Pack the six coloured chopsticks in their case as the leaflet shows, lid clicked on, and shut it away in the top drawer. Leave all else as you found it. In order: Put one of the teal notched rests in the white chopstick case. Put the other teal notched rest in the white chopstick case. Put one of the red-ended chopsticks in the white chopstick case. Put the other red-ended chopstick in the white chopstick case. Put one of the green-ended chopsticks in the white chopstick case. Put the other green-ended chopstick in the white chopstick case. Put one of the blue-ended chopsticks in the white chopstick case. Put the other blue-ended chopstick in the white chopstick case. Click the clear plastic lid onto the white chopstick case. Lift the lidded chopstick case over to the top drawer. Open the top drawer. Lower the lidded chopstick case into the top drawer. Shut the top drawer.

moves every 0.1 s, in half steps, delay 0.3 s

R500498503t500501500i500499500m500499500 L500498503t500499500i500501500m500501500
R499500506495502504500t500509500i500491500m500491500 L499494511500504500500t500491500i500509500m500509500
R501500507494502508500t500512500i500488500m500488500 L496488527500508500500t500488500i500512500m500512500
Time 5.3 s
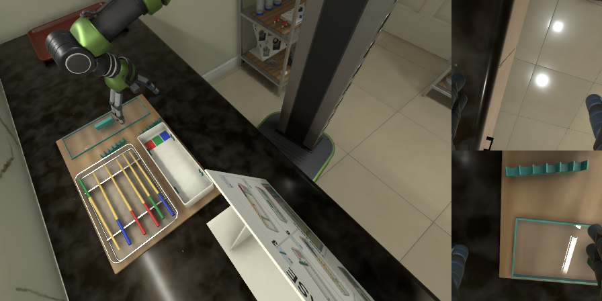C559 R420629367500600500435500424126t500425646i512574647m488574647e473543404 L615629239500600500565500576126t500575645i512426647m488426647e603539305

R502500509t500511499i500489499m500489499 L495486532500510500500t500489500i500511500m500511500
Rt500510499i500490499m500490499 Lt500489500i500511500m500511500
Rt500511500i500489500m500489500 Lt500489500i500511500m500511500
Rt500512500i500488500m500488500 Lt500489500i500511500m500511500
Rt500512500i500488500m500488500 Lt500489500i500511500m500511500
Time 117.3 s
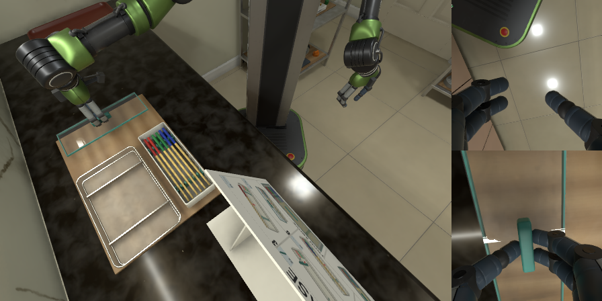C559 R393626354504600495563493423008t500487644i512512647m488512646e464557401 L608666397501600500595499531040t500529646i512472647m488472647e606556456

R611488439499418499500
R617492434499414499500
R619494433499412499500
R619494433499412501500
R619494433497412500500
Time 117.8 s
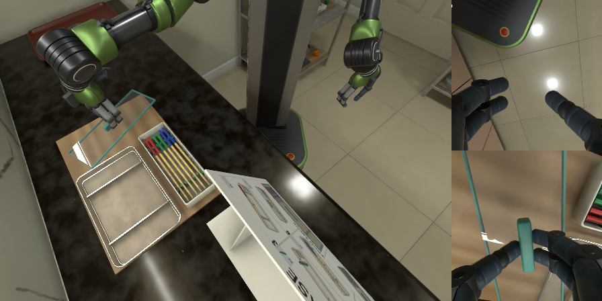C559 R411621344506600497590493457008t500487644i512512647m488512646e474560406 L608666397501600500595499531040t500529646i512472647m488472647e606556456

R619494433499412499500
R619496433499412499500
R613498436499416499500
R599502445499428499500
R579506455499444499500
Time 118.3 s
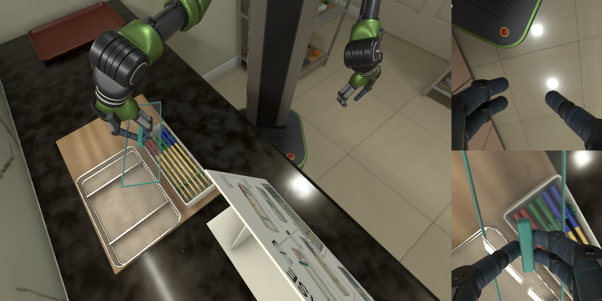C559 R436620329506600502598493520008t500487644i512512647m488512646e482562411 L608666397501600500595499531040t500529646i512472647m488472647e606556456

R551510471499464499500
R529510483499480499500
R514506494
hold
hold
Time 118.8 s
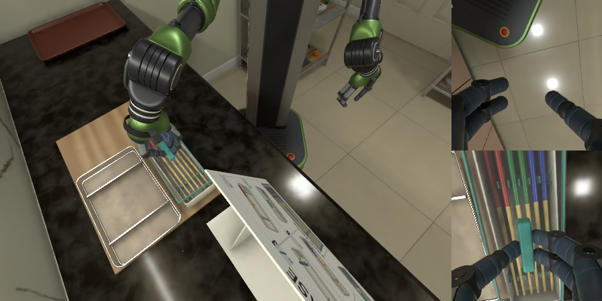C559 R453621319505600504579493561008t500487644i512512647m488512646e485562411 L608666397501600500595499531040t500529646i512472647m488472647e606556456

hold
hold
hold
R500500500501500499500
R500504500504500498500
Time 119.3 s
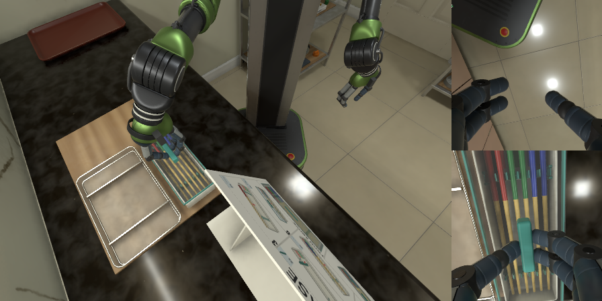C559 R454622318505600504578493562008t500487644i512512647m488512646e485562411 L608666397501600500595499531040t500529646i512472647m488472647e606556456

R501508499
R501510499504500498500
R501510499
R500510500
R500508503
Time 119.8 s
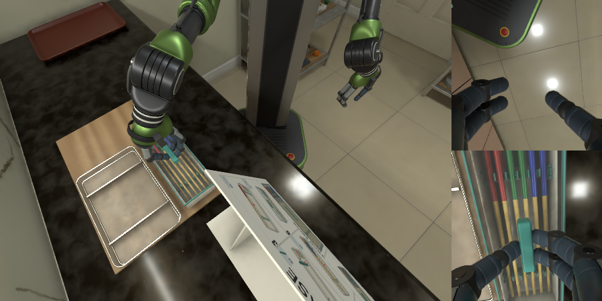C559 R455623318506600506578492562008t500487644i512512647m488512646e484562410 L608666397501600500595499531040t500529646i512472647m488472647e606556456

R500508503
R500510503
R500510503
R501510501
R501512501
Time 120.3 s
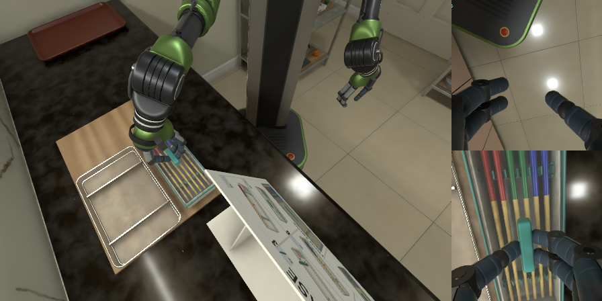C559 R455625318507600507578491562008t500487644i512512647m488512646e484562409 L608666397501600500595499531040t500529646i512472647m488472647e606556456

R501516501t500517492i500483492m500484492
R501520501
R501522501
R501522501t500517492i500483493m500485494
R501522501
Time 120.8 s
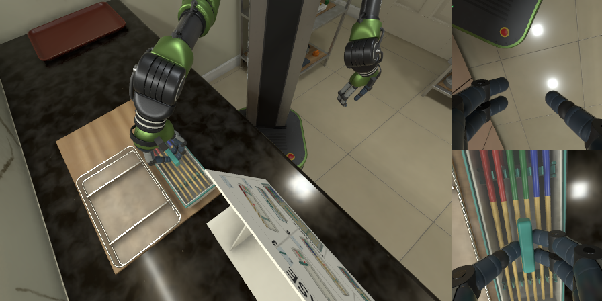C559 R455626317506600506578491562008t500487644i512512646m488512646e484562408 L608666397501600500595500531040t500529646i512472647m488472647e606556455

hold
R499502499500500500500
R500502500501500499500
hold
hold
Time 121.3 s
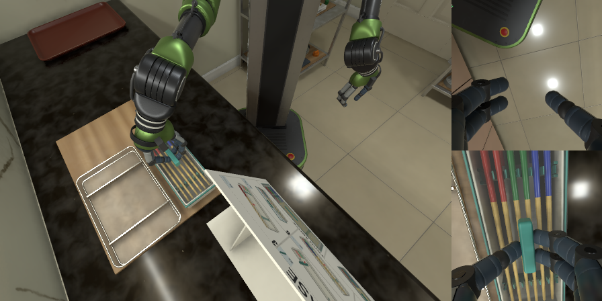C559 R454626317506600506578492562008t500488643i512513646m488513646e484562408 L608666397501600500595500531040t500529646i512472647m488472647e606556455

hold
hold
R501500501
R503498500t500521489i500480491m500482492
R503492500t500522489m500481492
